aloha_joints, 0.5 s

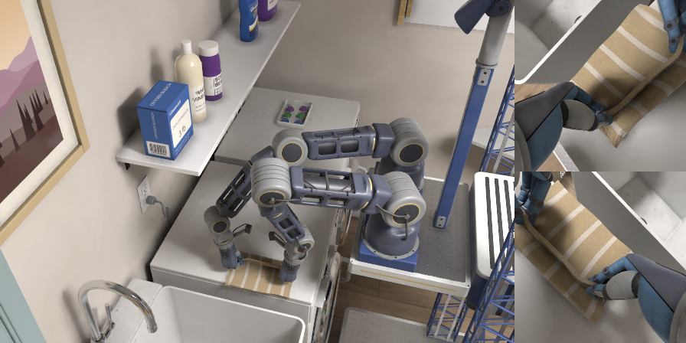R joints -20 83 20 57 -18 55 -51, 665 135 21, -20 -60 -77, -11 80 -59, 0, tips 13 33 106, 20 43 106, 2 40 106, -10 39 102. L joints 25 68 17 136 20 -33 57, 510 133 19, 18 -62 -76, -4 -78 63, 0, tips 11 -34 105, 16 -43 106, 2 -39 105, -11 -39 102. Torso joints 733. Camera 259 1223 1377, 23 -73 -64, -96 -29 -1
[0.442, 1.187, 0.293, 2.375, 0.343, -0.583, 0.995, 0.00, 0.011, -0.034, 0.105, 0.016, -0.043, 0.106, 0.002, -0.039, 0.105, -0.011, -0.039, 0.102, -0.355, 1.449, 0.350, 0.987, -0.311, 0.953, -0.894, 0.00, 0.013, 0.033, 0.106, 0.020, 0.043, 0.106, 0.002, 0.040, 0.106, -0.010, 0.039, 0.102, 0.733]

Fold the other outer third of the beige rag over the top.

[0.409, 1.192, 0.307, 2.379, 0.371, -0.601, 1.007, 0.00, 0.015, -0.055, 0.096, 0.016, -0.029, 0.100, 0.004, -0.032, 0.102, -0.011, -0.039, 0.102, -0.339, 1.441, 0.350, 1.007, -0.313, 0.944, -0.904, 0.00, 0.015, 0.058, 0.095, 0.016, 0.028, 0.100, 0.004, 0.031, 0.102, -0.010, 0.038, 0.102, 0.733]
